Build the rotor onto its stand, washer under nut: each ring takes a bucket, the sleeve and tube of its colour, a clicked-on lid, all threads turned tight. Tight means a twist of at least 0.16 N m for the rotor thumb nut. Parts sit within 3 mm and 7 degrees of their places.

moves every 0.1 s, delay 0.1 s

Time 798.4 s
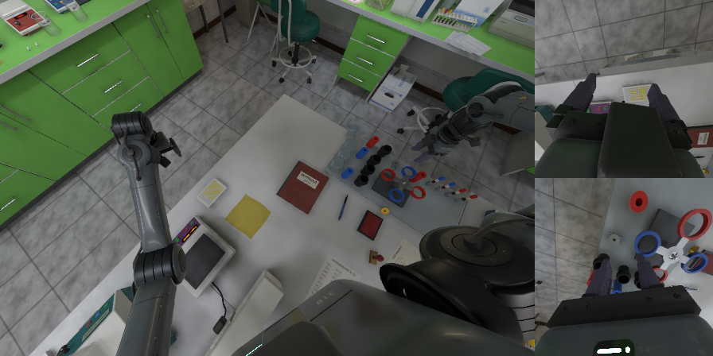C568 R657667343500600500488500401045e645555279 L406649327484598507584510554094e437621239

R505544512500501499500
R502546504
R501540500
R500531500
R500520500
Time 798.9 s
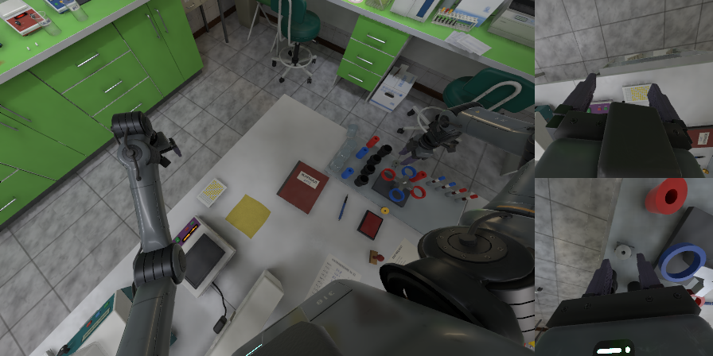C568 R659690347500600500486499401045e638575291 L406649327484598507584510554094e437621239

R500512500
R501506500
hold
hold
hold
hold
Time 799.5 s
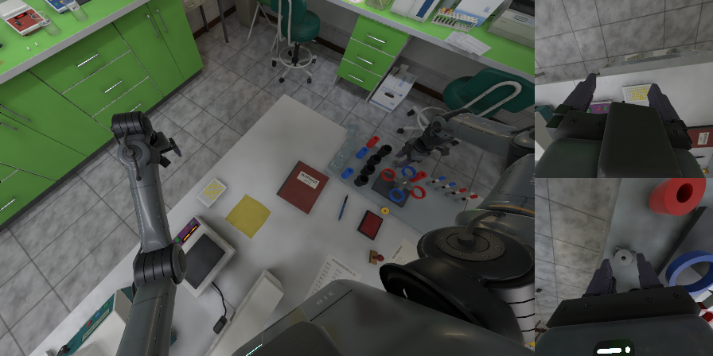C568 R659693347500600500486500401045e638577292 L406649327484599507584510554094e437621239

R500506500
R500511500500500500478
R500512500
R500510500
R500506500
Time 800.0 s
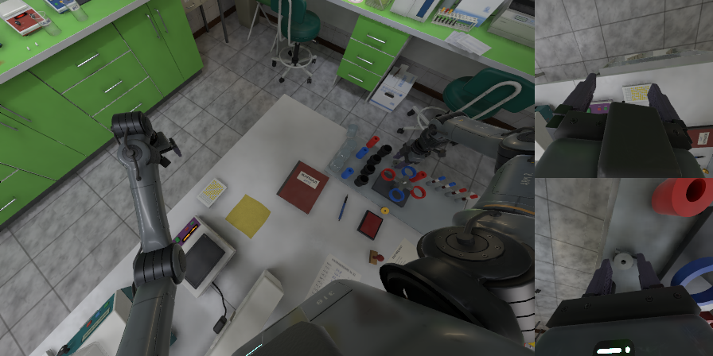C568 R659698347500600500486500401045e636580293 L406649327484598507584510554094e437621239

hold
hold
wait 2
R500499500
R500494500500500500490
R500486500
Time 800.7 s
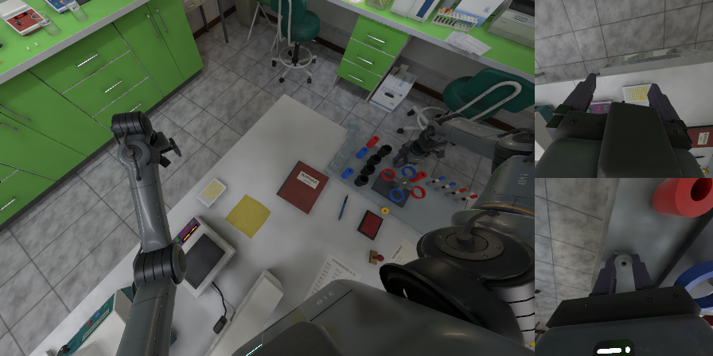C568 R659698347500600500486500401031e636581293 L406649327484598507584510554094e437621239

R501474500
R500464499
R498457494
R495455487
R491461476
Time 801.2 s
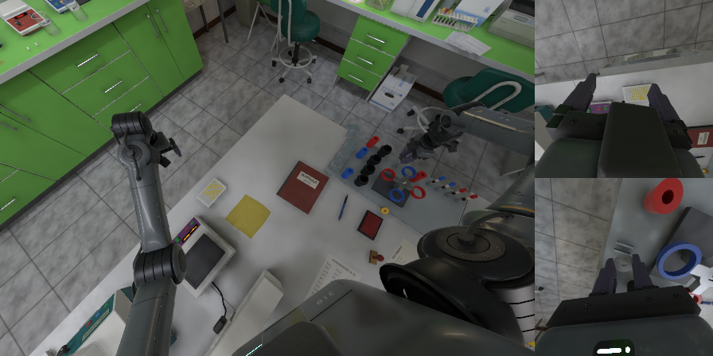C568 R659680345501600500486500401031e642563285 L406649327484599507584510554094e437621239

R486470465e512461470
R482481458
R481490455
R483494457
R486497463
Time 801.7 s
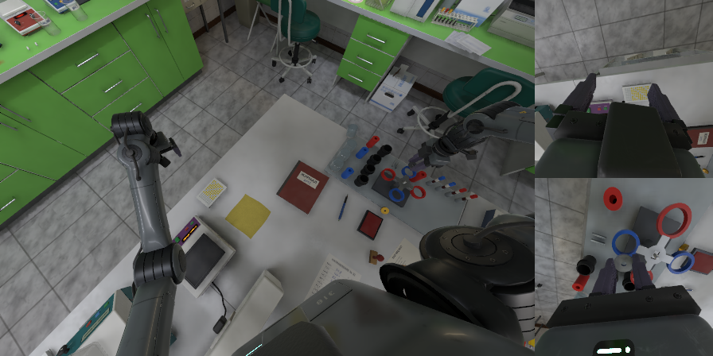C568 R651668327501600500486500401031e647547272 L406649327484599507584510554094e437621239

R489505474
R493513483
R497513492
R499510498
R500505500
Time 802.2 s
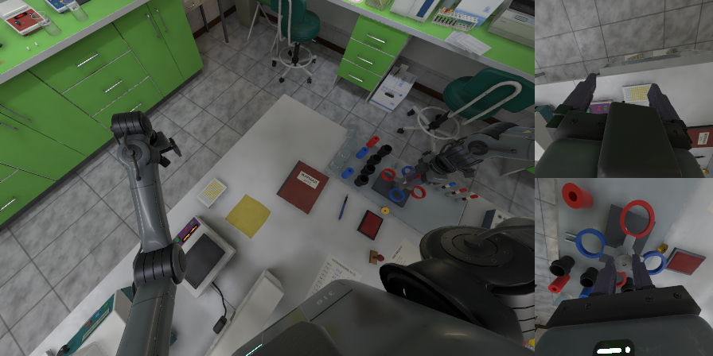C568 R646672314500600500486500401031e647544268 L406649327484599507584510554094e437621239

hold
hold
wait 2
R500501500
R501503500
R501505500
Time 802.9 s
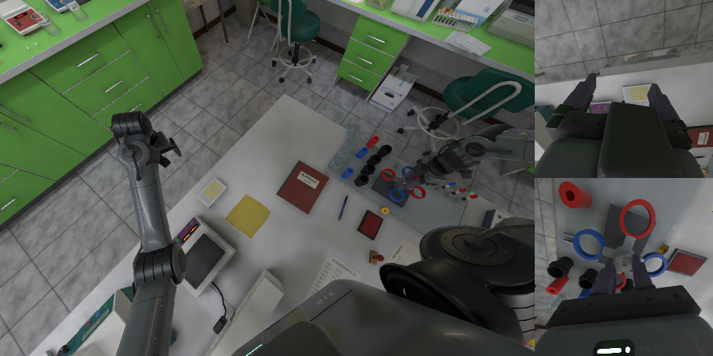C568 R646673314500600500486500401031e647544268 L406649327484598507584510554094e437621239

R501505500
R500504500
R500504500
R500506500
R500505500
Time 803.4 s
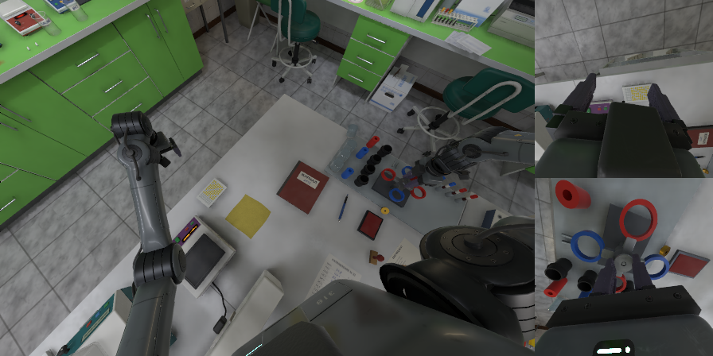C568 R646675314500600500486500401031e647545269 L406649327484598507584510554094e437621239

R500505500
R500505500
R500504500
R500502500
R500501500
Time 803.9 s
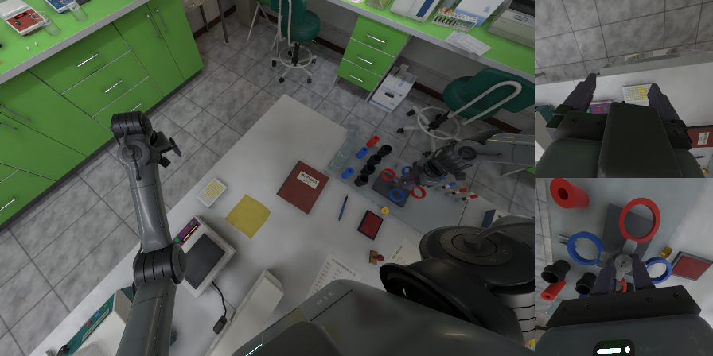C568 R646678315500600500486500401031e647547271 L406649327484598507584510554094e437621239

hold
hold
R500500500500500500514
hold
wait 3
R500498500
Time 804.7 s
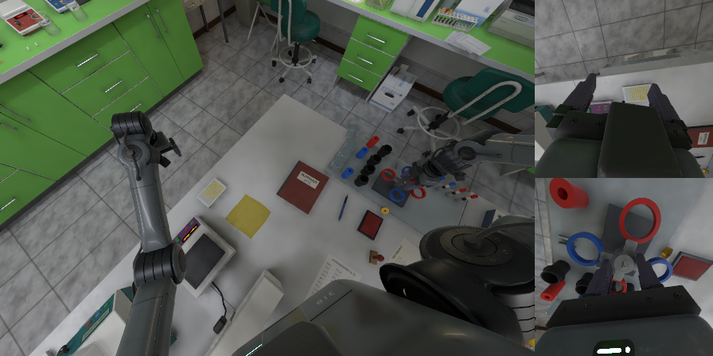C568 R646678315500600500486500401045e647547271 L406649327484599507584510554094e437621239

R500493499
R499488498
R496483493
R493481489500499500500
R494488489501494497500
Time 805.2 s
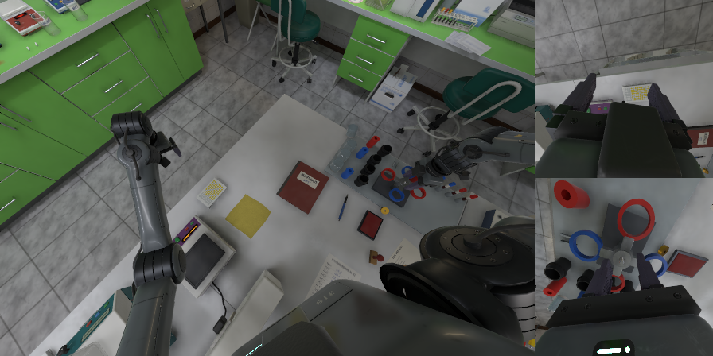C568 R646673313500600500486500401045e647544268 L406649327484599507584510554094e437621239

R495496490503489493500
R492502486504484490500
R489505480505481488500
R485508474506479486500e500497498
R483509470506477485500e501502500
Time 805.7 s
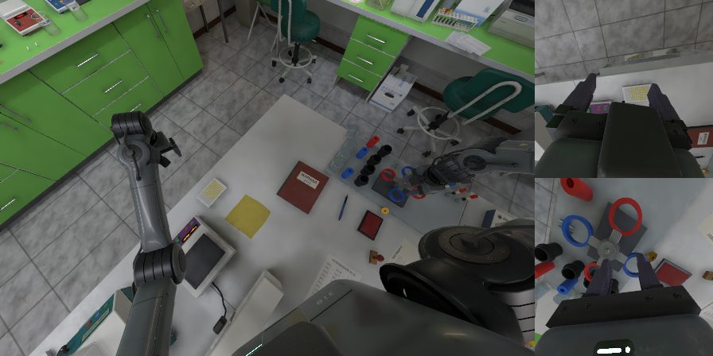C568 R641671305514599507510506401045e646538265 L406649327484599507584510554094e437621239

R481509470506477485500
R481509471506478486500
R485507477505482488500
R490505483504485490500e502515508
R492505487504487492500e502519509
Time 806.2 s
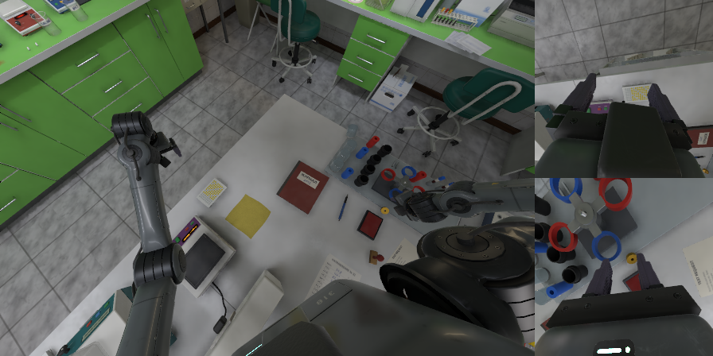C568 R632676290532591527550508414045e647542268 L406649327484599507584510554094e437621239

R492505489504488492500
R494504492503489493500
R496504495503489493500
R497504497503489493500
R497505497503490493500
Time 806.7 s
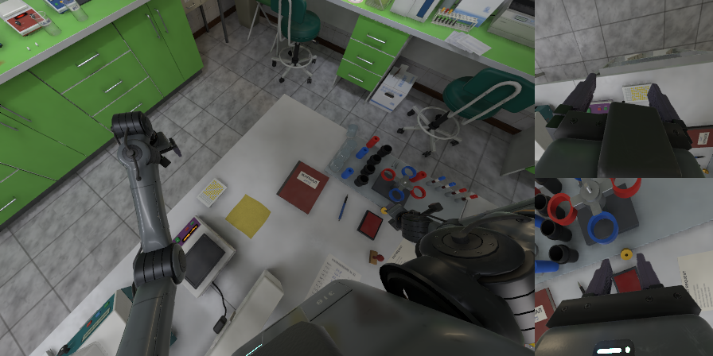C568 R628679284537583541571503429045e646561278 L406649327484599507584510554094e437621239

R497507497503491494500
R500516498503494496500
R502527501
R505530506e497516502
R508526510e500502499
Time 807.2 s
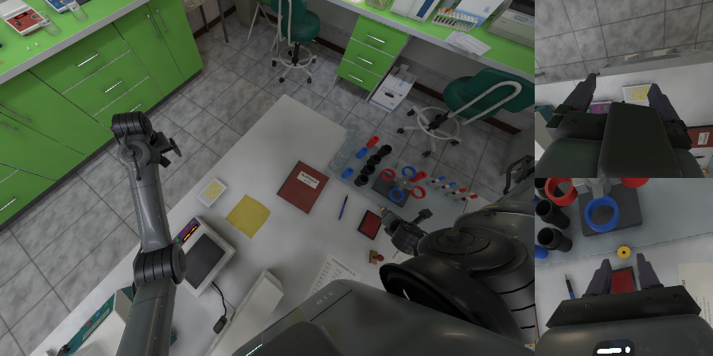C568 R628686282538579548578500438045e642579284 L406649327484598507584510554094e437621239

R509518509
R505511507
R502506504
hold
hold
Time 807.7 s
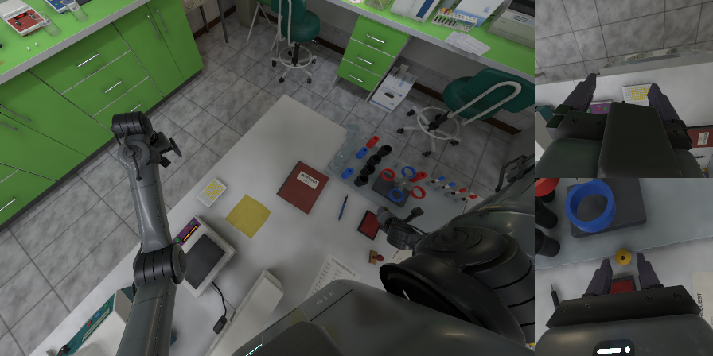C568 R631696286538579548578500437045e642580284 L406649327484598507584510554094e437621239

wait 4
R499500500
hold
hold
hold
R501503502
R503507504499499500500
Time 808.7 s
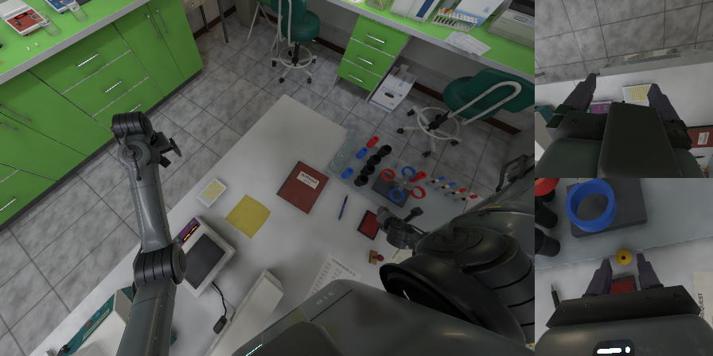C568 R631696286538579548578500437045e642580284 L406649327484599507584510554094e437621239

R504510506498499501500
R506510507498499501476
R505508506498499501500
R502506504
hold
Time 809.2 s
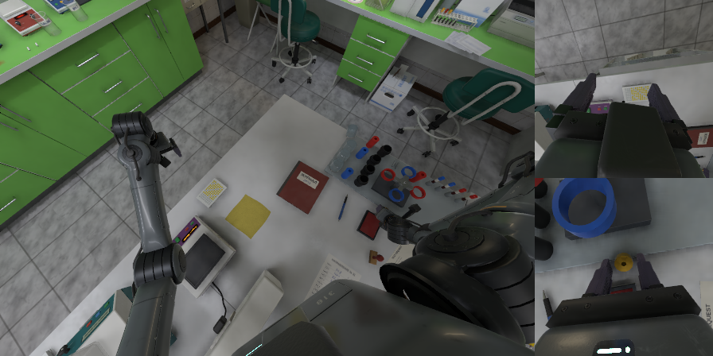C568 R633700289536580547579500439045e642578284 L406649327484598507584510554094e437621239

hold
hold
R501500500
hold
R501499500
R500494500
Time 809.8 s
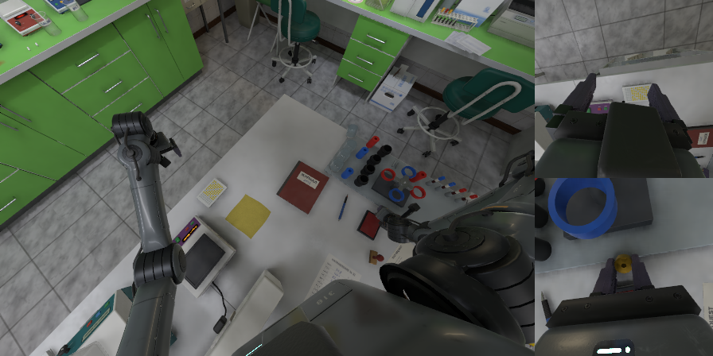C568 R633701290536581546579500439029e642578284 L406649327484598507584510554094e437621239

R500486500
R500474500
R500463500
R501456502
R502455504
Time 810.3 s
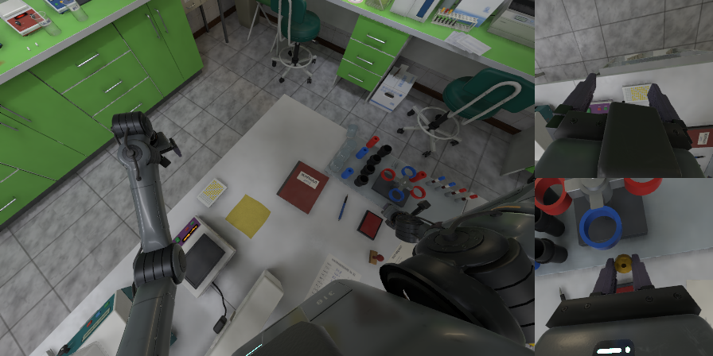C568 R633685290536581546579499439029e645563281 L406649327484599507584510554094e437621239

R504462508
R505472511500500501500
R504483511498501503500
R504489509495502506500
R506491510492504508500e494463481
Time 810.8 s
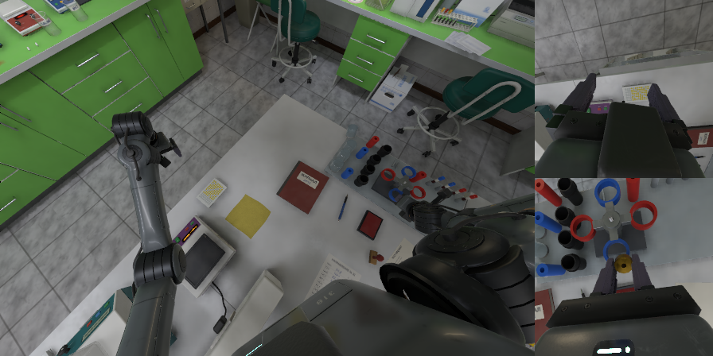C568 R635672294534583544579501438029e644544276 L406649327484599507584510554094e437621239

R508491512489506510500
R510492515488507511500
R512493518488507511500
R513495521488507512500
R512497522488507512500
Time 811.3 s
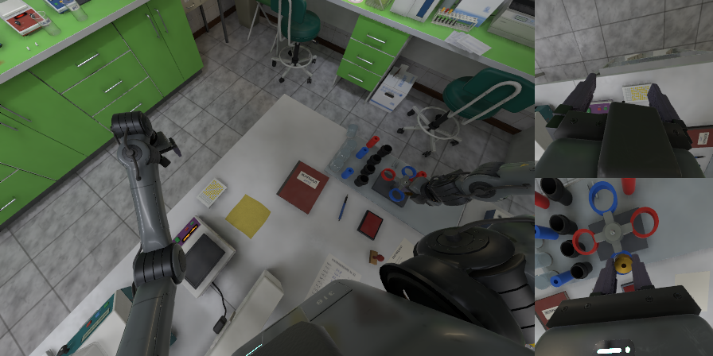C568 R641667303518596521570502428029e640528269 L406649327484598507584510554094e437621239

R511497522488507511500
R510497520489506510500
R506498514491505509500
R503502508493504508500
R503508507
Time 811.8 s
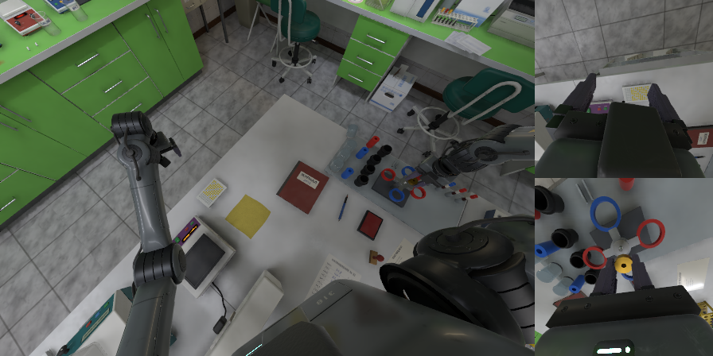C568 R645666312503600502562500421029e640530272 L406649327484598507584510554094e437621239

R504513508499501501500
R503512506
R502509502
R501505500
hold
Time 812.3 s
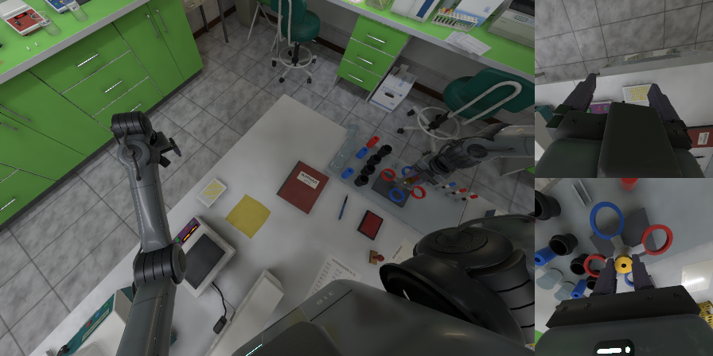C568 R646672315500600500561500420029e642537276 L406649327484598507584510554094e437621239

R500500500
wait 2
R500501500
R500503500
R500504499
R500504499
R500504500
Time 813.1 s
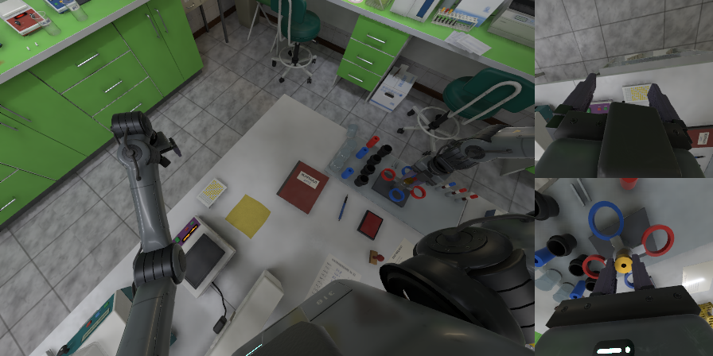C568 R646673314500600500561500420029e642538276 L406649327484598507584510554094e437621239

R500504501
R500504500
R500503500
R500503501
R500500500
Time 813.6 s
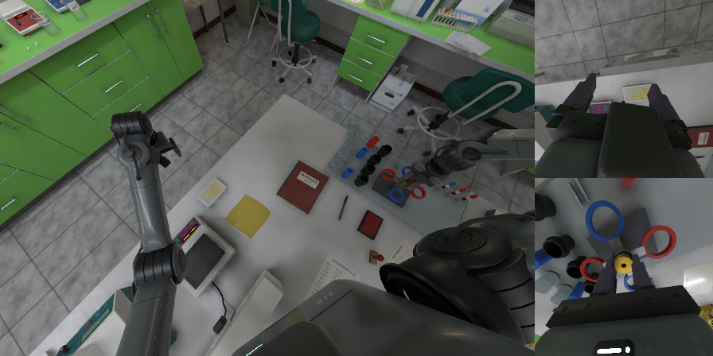C568 R646675314500600500561500420029e642539277 L406649327484599507584510554094e437621239

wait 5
R500500500500513500500
R500500500500528500500
R500500500500541500500
R500500500500550500500
R500500500500554500500
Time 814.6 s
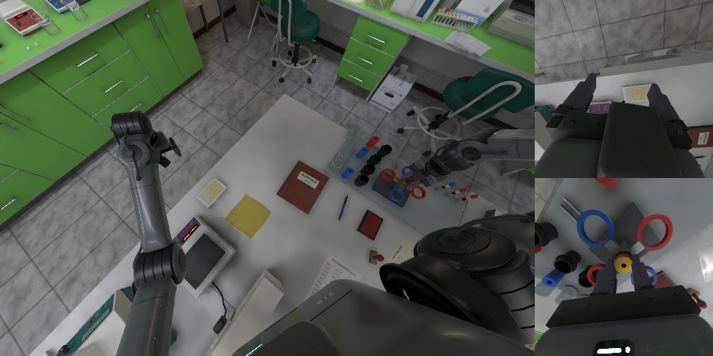C568 R646675315501600500517500401029e644541275 L406649327484599507584510554094e437621239

R500500500500555500500
R500500500500554500500
R500500500501554500500
R500500500501555500500
R500500500501555500500
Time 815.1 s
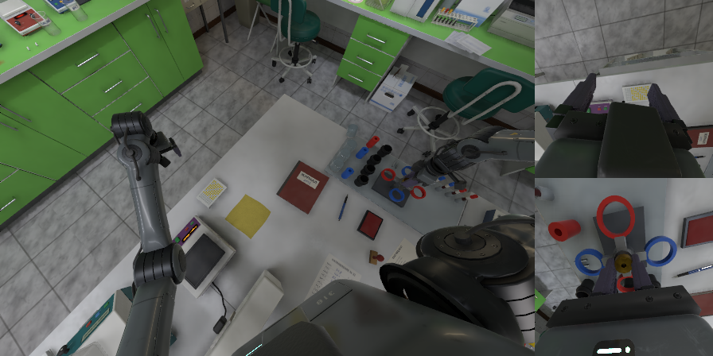C568 R646675315501600500431500428029e645543272 L406649327484599507584510554094e437621239

R500500499501554500500
R500500499500554500500
R499500499500555500500
R499500499500553500500e505507491
R499500499500541500500
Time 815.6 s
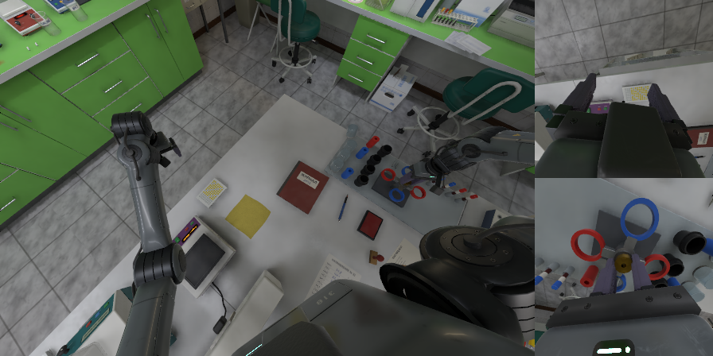C568 R646675315501600500405501532029e648547268 L406649327484599507584510554094e437621239

R499500499500528500500
R499500499500515500500
hold
hold
R499499499500500500510
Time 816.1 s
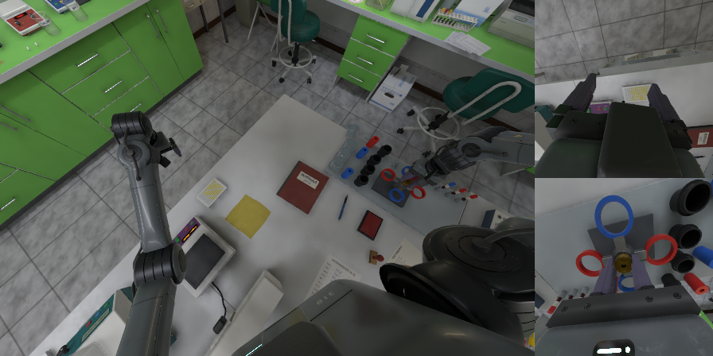C568 R646675315501600500423501564029e648548267 L406649327484599507584510554094e437621239

hold
hold
R499499500500497500500
R500500501500486500500
R500500501500472500500
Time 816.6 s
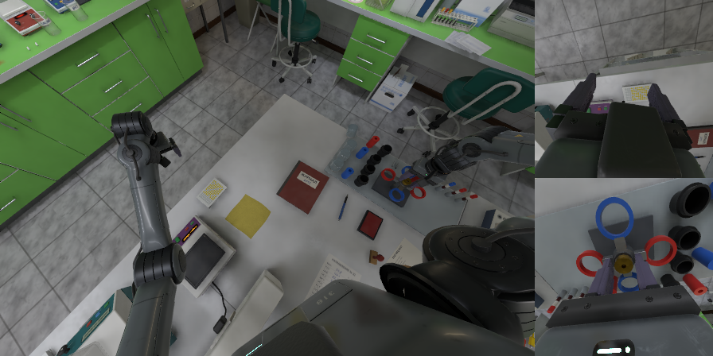C568 R646675315500600500418500557039e648547267 L406649327484598507584510554094e437621239

R500500500500459500500
R500500500500450500500
R500500500500446500500
R500500500499446500500
R500500500499446499500
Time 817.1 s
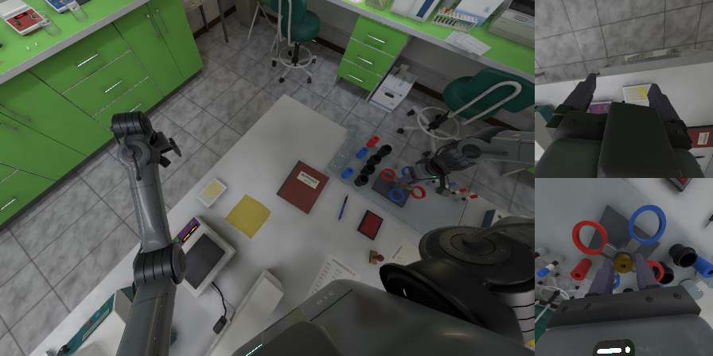C568 R646675315500600500402500480039e647545270 L406649327484598507584510554094e437621239

R500500500500445500500
R500500500500445500500
R501500500500446500500e497496504
R500499500500446500500
R500499500499446500500
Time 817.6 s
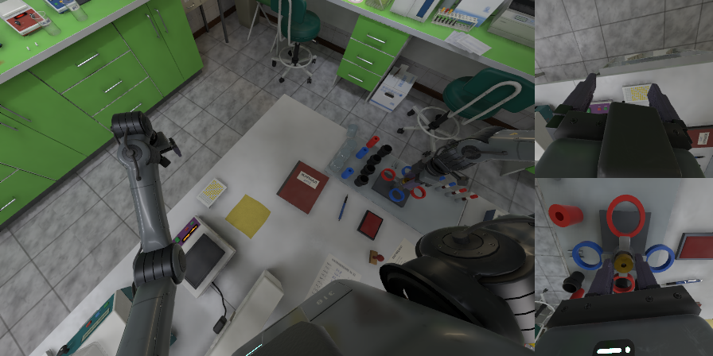C568 R646675315501600500477500403039e644541274 L406649327484598507584510554094e437621239

R500500500499445500500
R500501500500445500500
R500500500500445500500
R500500500500446500500
R500500500500446500500
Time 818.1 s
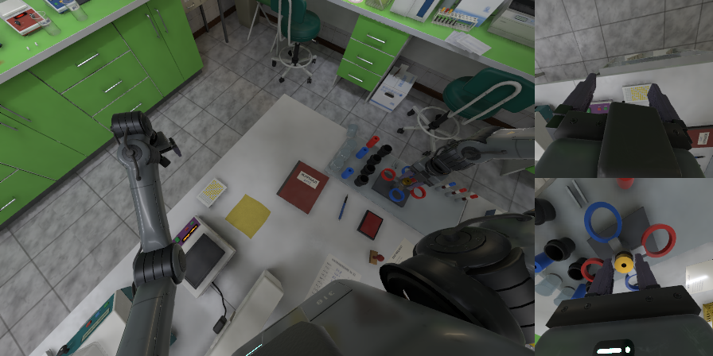C568 R646675315501600500565499424039e642539277 L406649327484598507584510554094e437621239

R500499500500446500500
R500499500499445500500
R499500500499445500500e496498506
R500501500500446500500
R500501500500446500500
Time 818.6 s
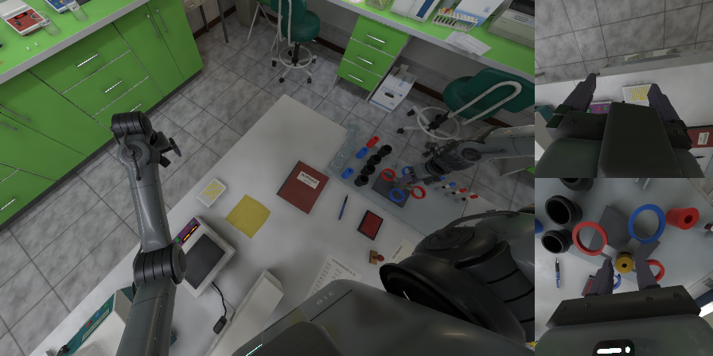C568 R646675315501600500596499528039e638537282 L406649327484598507584510554094e437621239

R500500500499446500500
R500499500499445500500
R501499500500445500500
R500500500500447500482
R500501500499456500500
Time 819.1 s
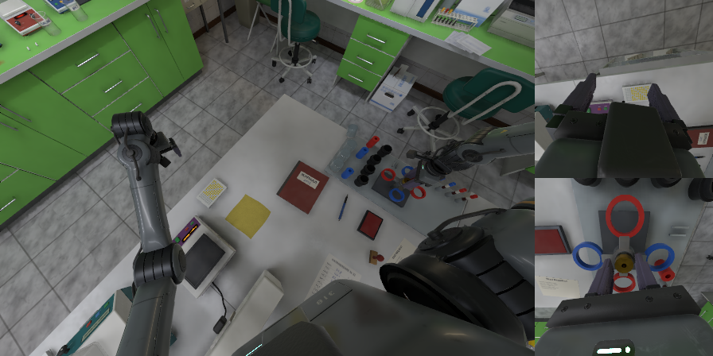C568 R646675314501600500535500594039e635535287 L406649327484598507584510554094e437621239

R500501500499468500500
R500501501500483500500
R500500500500494500500
hold
hold
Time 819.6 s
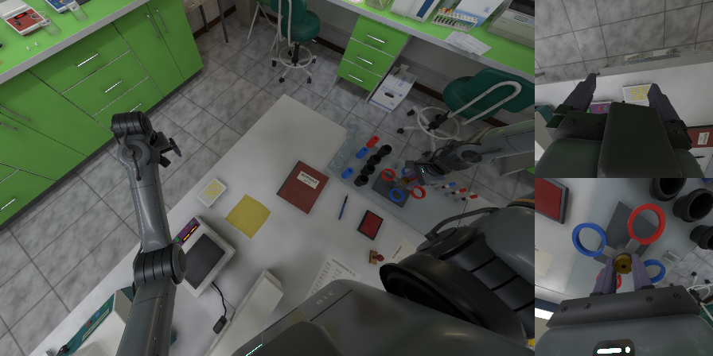C568 R646675315501600500494500600029e632534290 L406649327484598507584510554094e437621239

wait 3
R501500500
hold
hold
R501500500501514500500
R501500500501529500500
R501500500501541500500
R501500500501550500500
